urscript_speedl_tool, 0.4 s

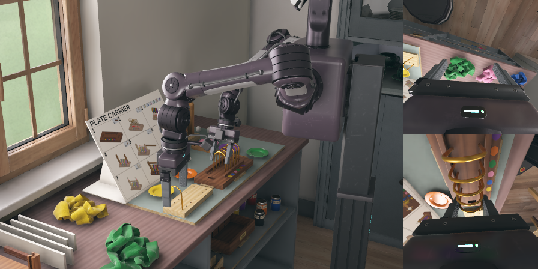R 72 883 2007, -16 95 -27, 86 0 -50, 53. L -68 687 1348, 0 100 0, -31 0 -95, 110. Base. Camera 973, 0 36 93, 100 0 0

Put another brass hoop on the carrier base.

speedl(in_tool([-0.007, -0.002, -0.017, -0.01, 0.00, 0.00]), a=5) # right
rq_move(90) # right
speedl(in_tool([-0.003, 0.000, 0.001, 0.00, 0.00, 0.00]), a=5) # left
rq_move(0) # left
set_base([0.000, 0.000, 0.000])
